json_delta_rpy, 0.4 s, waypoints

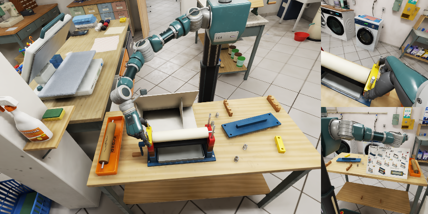R 640 -431 1008, -3 42 -91, 100 7 0, 61, tips 15 -4 125, 16 97 126, 6 45 62, -10 43 56, -22 41 51. Base. Camera 1078 -307 1630, -70 -8 -71, -2 99 -10

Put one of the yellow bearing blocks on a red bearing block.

{"arm": {"position": {"x": -0.1, "y": 0.8, "z": -2.5}, "rotation": {"roll": -0.1, "pitch": 0.5, "yaw": 0.1}, "grip": 0.68, "thumb": {"thumb_x": 0.2, "thumb_y": -3.5, "thumb_z": -0.5}, "index": {"index_x": -0.1, "index_y": 2.7, "index_z": -0.4}, "middle": {"middle_x": 0.1, "middle_y": -0.8, "middle_z": 0.6}, "ring": {"ring_x": -0.3, "ring_y": -0.5, "ring_z": -0.4}, "little": {"little_x": 0.4, "little_y": 0.0, "little_z": 0.0}}, "base": {"forward": 0.0, "left": -0.1, "turn_left": 0.0}}
